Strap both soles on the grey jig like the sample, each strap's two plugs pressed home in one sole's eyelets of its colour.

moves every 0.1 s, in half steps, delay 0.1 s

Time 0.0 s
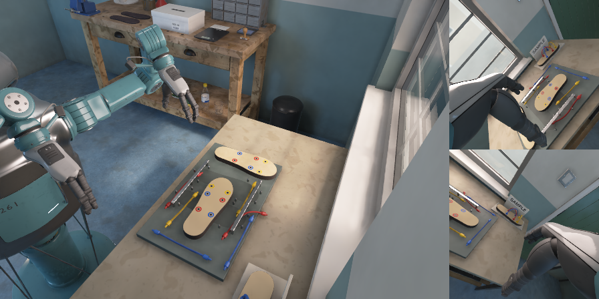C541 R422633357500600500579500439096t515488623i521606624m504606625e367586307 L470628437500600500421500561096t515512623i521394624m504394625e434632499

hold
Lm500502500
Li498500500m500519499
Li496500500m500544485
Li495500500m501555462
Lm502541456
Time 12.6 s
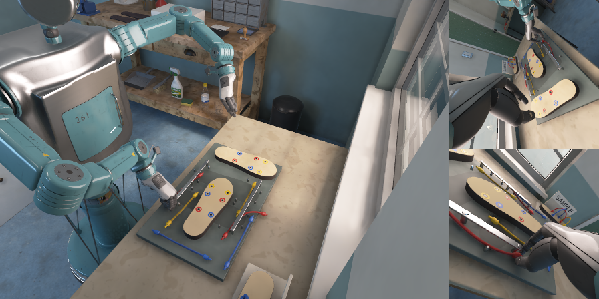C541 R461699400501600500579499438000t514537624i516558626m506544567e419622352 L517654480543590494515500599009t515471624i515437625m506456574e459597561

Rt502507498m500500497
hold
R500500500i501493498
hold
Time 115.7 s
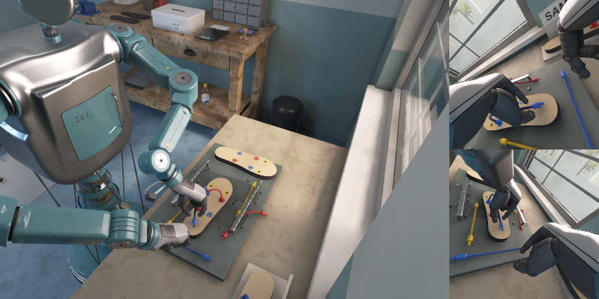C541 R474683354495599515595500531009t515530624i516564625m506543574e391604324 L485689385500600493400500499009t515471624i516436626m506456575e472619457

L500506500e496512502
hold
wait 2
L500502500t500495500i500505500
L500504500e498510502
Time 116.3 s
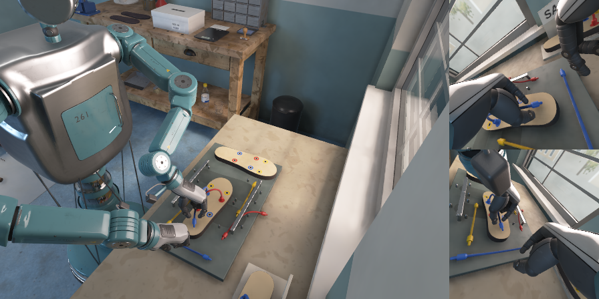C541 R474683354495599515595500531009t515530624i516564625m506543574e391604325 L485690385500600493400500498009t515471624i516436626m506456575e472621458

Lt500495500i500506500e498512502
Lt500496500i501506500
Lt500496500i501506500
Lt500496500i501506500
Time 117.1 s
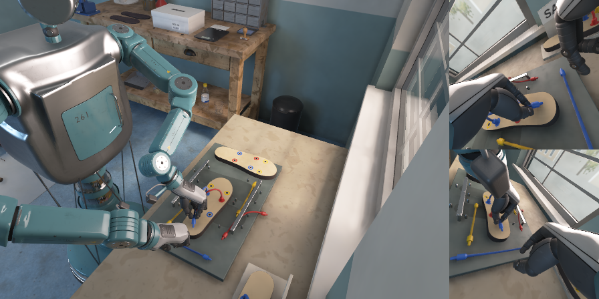C541 R474683354495599515595500531009t515530624i516564625m506543574e391604324 L485691385500600493400500498000t515463625i517447626m506456575e472623458

Lt501492497i501507498m500500499
Lt501491497m501500497
hold
L502496500506502499500i501507498m500500497
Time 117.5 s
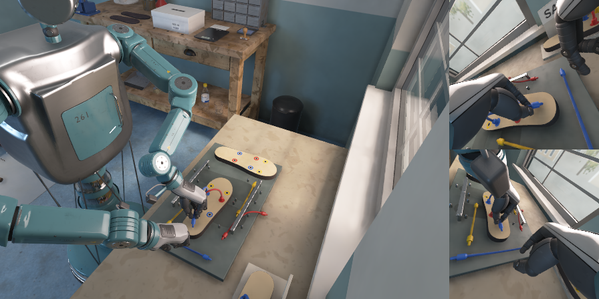C541 R474683354495599515595500531009t515530624i516564625m506543574e391604324 L485691385500600493400500498000t515463625i517447626m506456573e472623458

L506488501514508498500m500500497e495502495
L512482502522516497500m500500497e493506495
L519480508526520495500m500500497e494510497
L519482508528524494500e493508495
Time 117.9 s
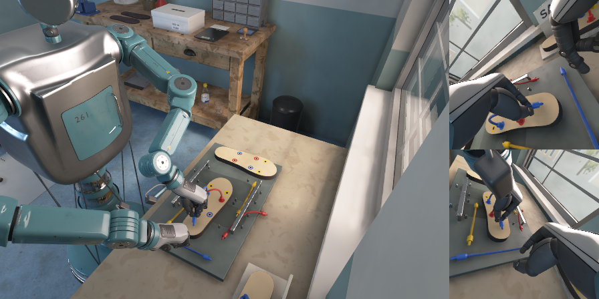C541 R474683354495599515595500531009t515530624i516564625m506543574e391604324 L486688386502600504400501506000t515463625i517447626m506456569e470623457

L517484506529524492500e491504491
L515486504529524490500m500500499e489504489
L513490504527526488500e491500489
L513494504527526488500e491500489
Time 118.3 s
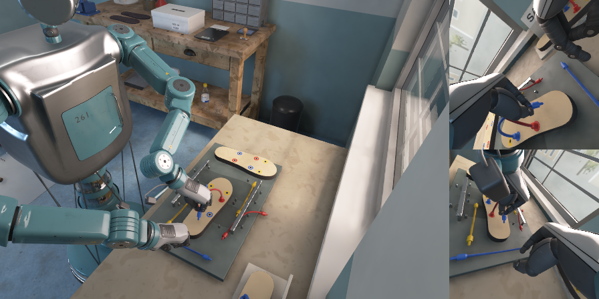C541 R474683354495599515595500531009t515530624i516564625m506543574e391604324 L490685388510597523403504524000t515463625i517447626m506456567e468624455

L510494503527524488500e488506487
R500500500 L506496501526524487500e487512490
L506498501526524485500
L504500501524526483500e487514494
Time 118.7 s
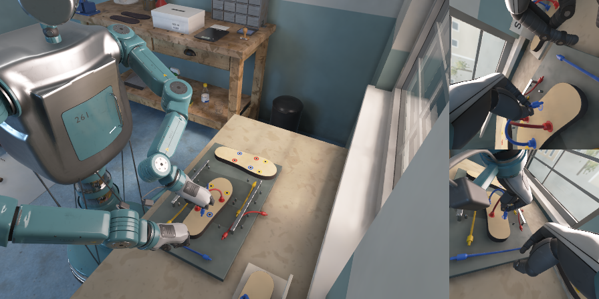C541 R474683354495599515595500531009t515530624i516564625m506543574e391604324 L493683389524589539410506542000t515463625i517447626m506456567e466625452

L502500500524526483500i501507498e486522500
L500502500524526483500e486528502
L500500500522524481500i501508497e486528504
L500502500520526479500e491528511
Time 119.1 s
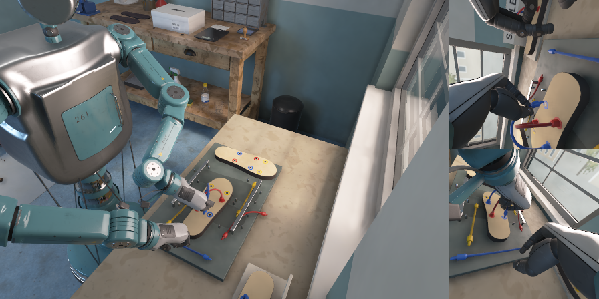C541 R474683354495599515595500531009t515530624i516564625m506543574e391604324 L494683390542577547420507559000t515463625i517447626m506456567e463630453

L500504502518530482500m500500499e500526518
L502508504512532486500t501491497e510526531
L505510505507532491500t501491497e519526542
L507512505501528496500i502509497m500500499e518522542
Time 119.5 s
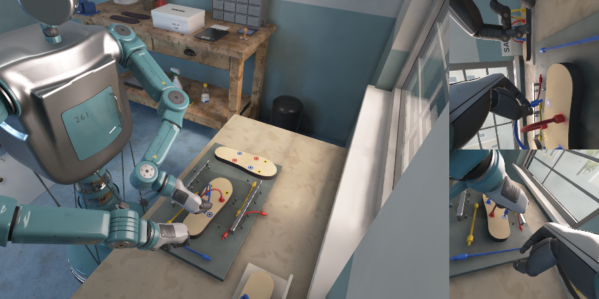C541 R474683354495599515595500531009t515530624i516564625m506543574e391604324 L495683390559567545433509574000t515462625i516447626m506456566e464634456

L502514504500520500500t501490497e510520533
L500510502500512500500e504512518
Li501510497m500499499e501508506
hold
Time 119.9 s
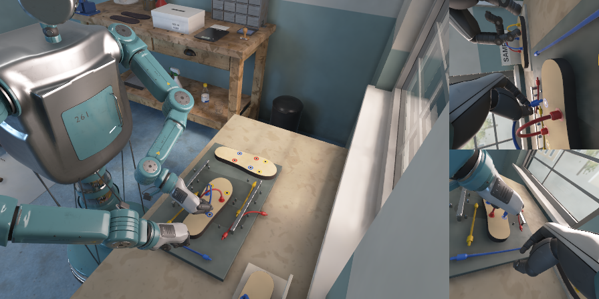C541 R474683354495599515595500531009t515530624i516564625m506543574e391604324 L496686390567565536446509584000t515462625i517447626m506456565e466639463

Lm500500499
Lt501488497m500500499
Li502510496
L500500498505500493500t501488496m500500499
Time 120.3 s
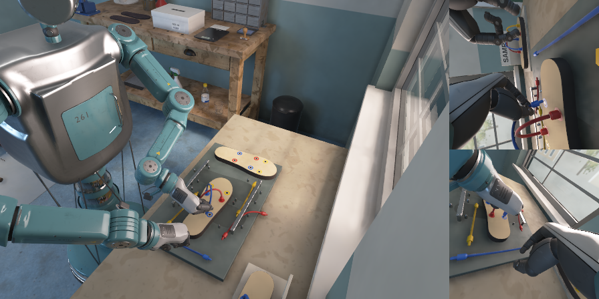C541 R474683354495599515595500531009t515530624i516564625m506543574e391604324 L496686390567565536446509584000t515463625i516447626m506455564e466639463

L500502498510500485500t501488496i502511496e482510484
L500504498513500476500e469518482
L498506498515500474500i501512496e463524481
L500504498515500476500e465522482
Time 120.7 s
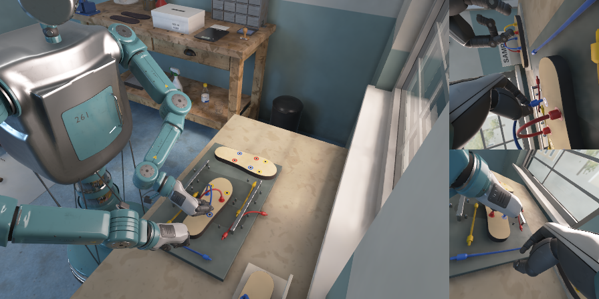C541 R474683354495599515595500531009t515530624i516564625m506543574e391604324 L496686390574554540447509584000t515461625i517447626m506455563e461642460

L500504498514500480500t501488496e470522488
L500502498508500485500t501487496i502512496m500499499
L498502500505500491500
L498502500503500496500e490506499
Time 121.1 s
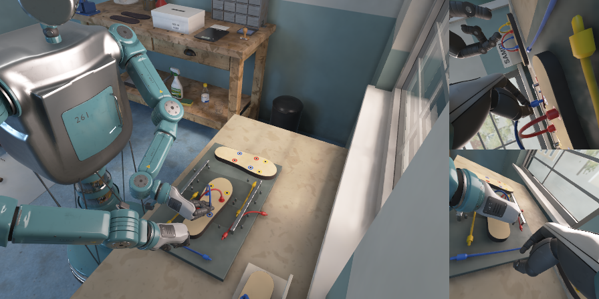C541 R474683354495599515595500531009t515530624i516564625m506543574e391604324 L496686390580540545448509585000t515463625i516448626m506455563e456645457

Lt501485495
Li502512495
hold
Li502513495
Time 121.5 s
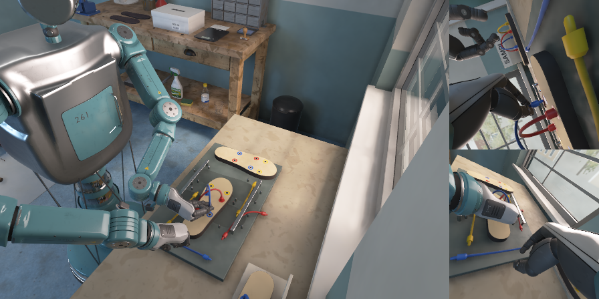C541 R474683354495599515595500531009t515530624i516564625m506543574e391604324 L496686390580539545448509585000t515462625i516448626m506454562e455645457

hold
hold
L500502500501500494500
L498504498502500488500e481510496
